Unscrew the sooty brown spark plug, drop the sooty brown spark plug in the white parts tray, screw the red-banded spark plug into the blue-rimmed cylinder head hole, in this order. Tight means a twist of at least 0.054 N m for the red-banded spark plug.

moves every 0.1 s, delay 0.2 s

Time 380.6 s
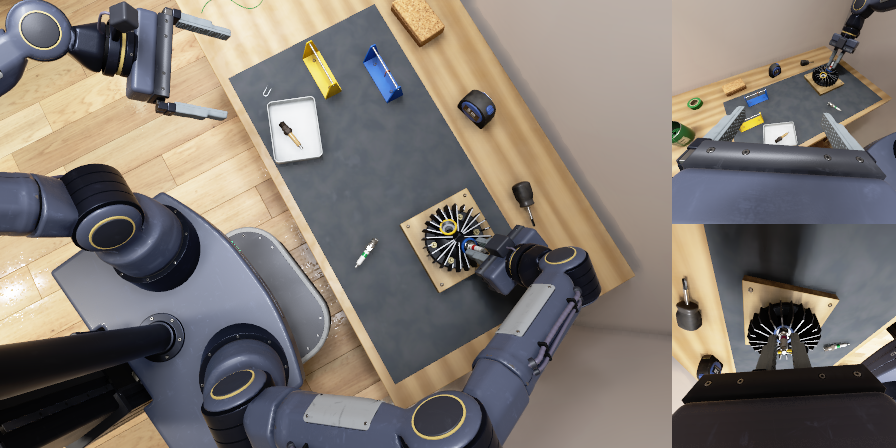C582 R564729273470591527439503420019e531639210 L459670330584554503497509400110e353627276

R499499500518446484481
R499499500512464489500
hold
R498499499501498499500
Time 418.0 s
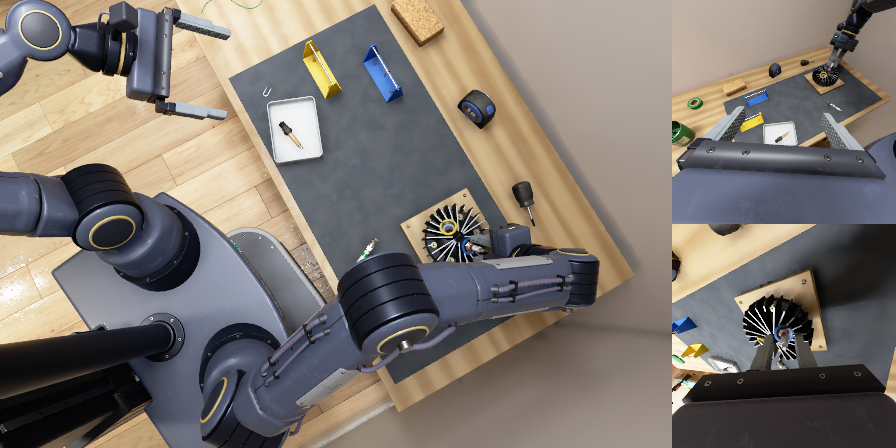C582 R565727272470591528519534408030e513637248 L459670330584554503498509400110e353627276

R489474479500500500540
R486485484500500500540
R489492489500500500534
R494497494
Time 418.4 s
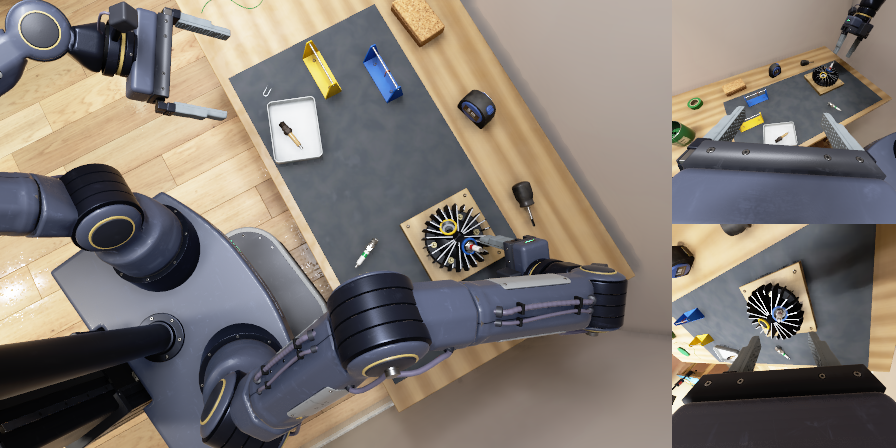C582 R564713265470591528519534408076e509631242 L459670330584554503498509400110e353627276

hold
hold
hold
hold
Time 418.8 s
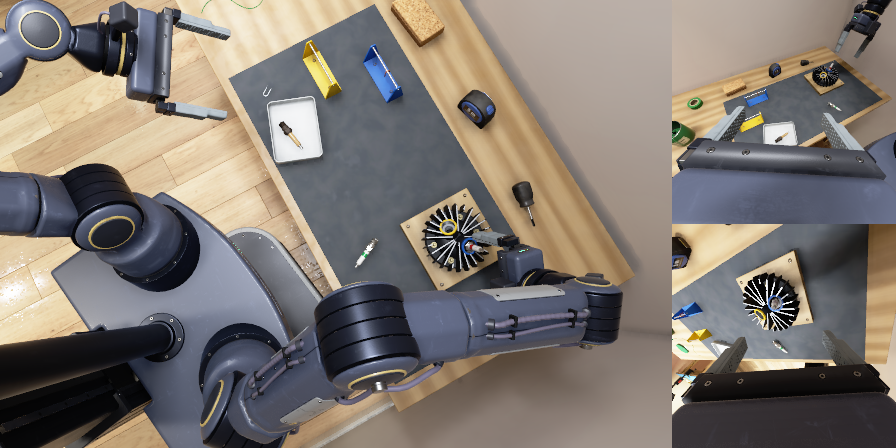C582 R562711262470591528519534408110e507628240 L459670330584554503497509400110e353627276

hold
hold
hold
hold
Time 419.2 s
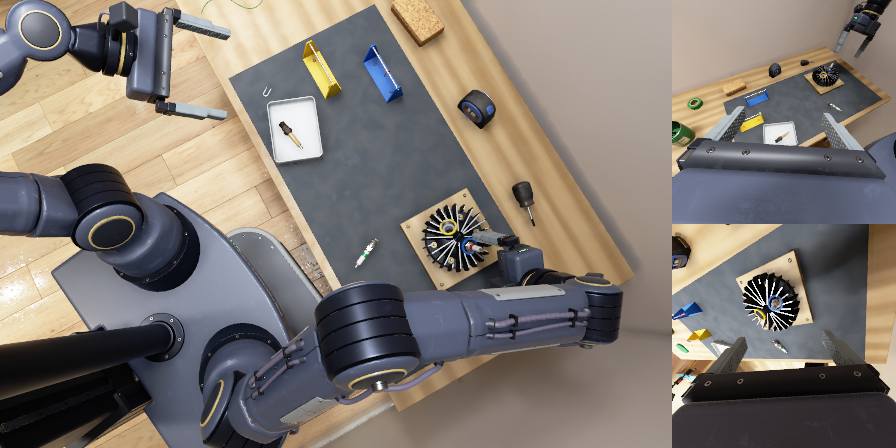C582 R562711262470591528519534408110e507628240 L459670330584554503498509400110e353627276

hold
hold
hold
hold
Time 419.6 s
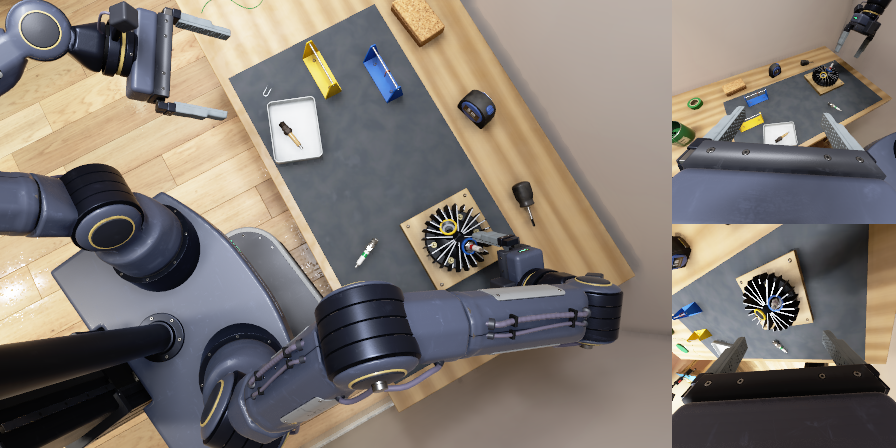C582 R562711262470591528519534408110e507628240 L459670330584554503498509400110e353627276

done
